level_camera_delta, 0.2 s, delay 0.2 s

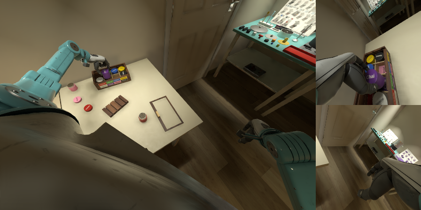R 371 477 154, 0 100 1, 61 -1 80, 33, tips 16 14 124, 15 79 125, 6 44 74. L -357 508 599, 1 100 -1, -56 0 -83, 28, tips 15 -17 124, 15 -75 126, 7 -45 63. Base. Head 31 57. Camera 620, 0 84 54, 100 0 0

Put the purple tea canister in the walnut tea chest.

R500500500500500500499t500500500i500500500m500500500 L501545499500500500485t501487498i501512498m500500500 B500500500
